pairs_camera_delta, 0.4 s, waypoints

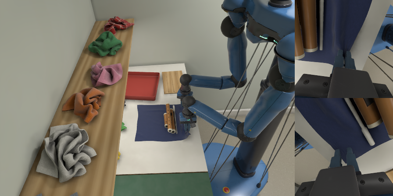R 254 51 1472, 8 73 68, -90 -24 37, 17. L 245 187 1324, 8 73 68, 100 -5 -7, 8. Base. Camera 1855, -8 -73 -68

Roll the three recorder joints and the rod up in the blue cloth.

R: position x=+7 y=+2 z=+0 rotation rx=+1.3 ry=+11.5 rz=+10.6 grip=+9 | L: position x=+0 y=+0 z=+0 rotation rx=+0.0 ry=-0.1 rz=-0.1 grip=-1
